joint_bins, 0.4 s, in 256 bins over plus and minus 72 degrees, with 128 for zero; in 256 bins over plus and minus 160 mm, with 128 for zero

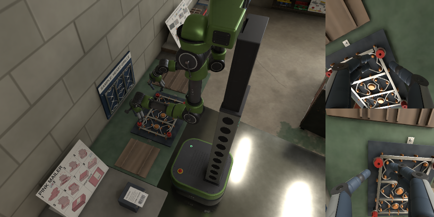R joints -18 -8 95 -6 -51 -170, 446 -112 910, -6 -1 -100, -98 -17 6, 42, tips 0 -30 145, 12 29 147, -12 29 147. L joints -2 -9 96 20 -55 146, 447 182 910, -5 3 -100, 87 -49 -6, 41, tips 0 30 145, 12 -29 147, -12 -29 147. Torso joints 825. Base. Camera -174 1029 2211, 29 -58 -76, -91 -42 -4

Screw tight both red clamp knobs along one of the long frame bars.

127 130 119 127 136 130 85 128 128 128 128 128 128 128 128 128 129 129 119 131 135 124 84 128 128 128 128 128 128 128 128 128 128 128 128 128
